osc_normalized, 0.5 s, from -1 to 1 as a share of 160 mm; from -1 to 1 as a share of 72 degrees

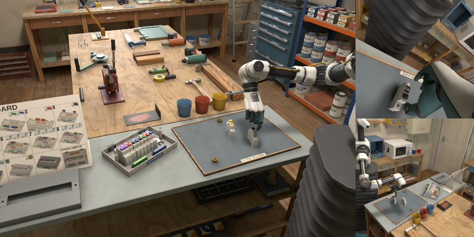R 308 -354 113, 0 0 -100, -34 94 0, 37, tips 15 11 124, 15 83 126, 6 44 74, -10 40 66, -21 39 60. Base. Camera 421 760 812, 17 -83 -53, -98 -20 -1

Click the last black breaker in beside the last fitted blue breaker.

[0.001, 0.008, -0.216, 0.000, 0.000, 0.000, 0.23, 0.000, 0.000, 0.000, 0.000, 0.000, 0.000, 0.000, 0.000, 0.000, 0.000, 0.000, 0.000, 0.000, 0.000, 0.000, 0.000, 0.000, 0.000]
